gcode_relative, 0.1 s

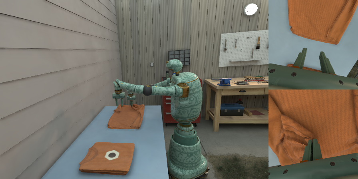R 632 -235 60, 0 0 -100, 100 2 0, 3. L 660 244 246, 0 1 -100, -100 0 0, 38. Base. Camera 317 1478 723, 15 -96 -25, -99 -13 -7

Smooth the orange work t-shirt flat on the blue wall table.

T1 G91 G1 X6.8 Y-1.5 Z-3.2 A0.0 B0.0 C0.0 S0.7
